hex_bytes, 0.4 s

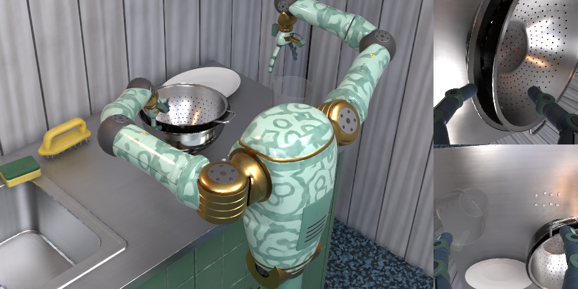R 183 877 1590, 0 100 0, -72 0 -70, 83, tips 0 -50 96, 0 49 97. L -129 998 1510, 26 79 55, 37 -61 71, 41, tips 0 23 96, 0 -28 96. Camera 1156, 1 58 81, 100 -1 0

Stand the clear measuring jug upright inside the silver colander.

8038067FD8008008000008008008008008008007476AD4489D67F37D0917800800800800868804
